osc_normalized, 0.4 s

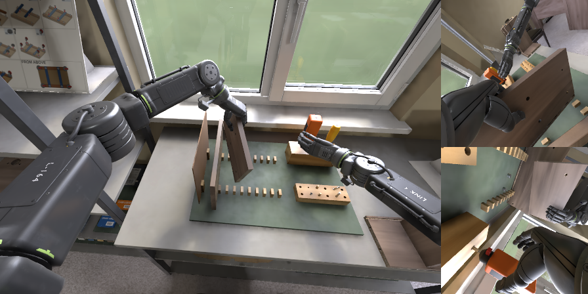R 635 -297 905, 96 -10 -28, 10 100 -1, 70, tips 13 -2 104, 18 80 106, 4 80 105, -10 81 102, -23 81 89. L 612 -11 972, 1 0 -100, 1 100 0, 7, tips 18 -30 103, 16 -52 106, 3 -48 105, -11 -53 103, -25 -52 93. Base. Head 4 47. Camera 134 4 1391, 68 5 -73, 7 -100 0

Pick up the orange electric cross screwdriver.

[0.243, -0.023, -0.002, -0.011, -0.010, -0.039, -0.73, 0.000, 0.000, 0.000, 0.000, 0.000, 0.000, 0.000, 0.000, 0.000, 0.000, 0.000, 0.000, 0.000, 0.000, 0.000, 0.002, 0.000, -0.001, 0.000, 0.000, 0.000, 1.00, 0.000, 0.000, 0.000, 0.000, 0.000, 0.000, 0.000, 0.000, 0.000, 0.000, 0.000, 0.000, 0.000, 0.000, 0.000, 0.000, 0.000, 0.000, 0.000, 0.000]
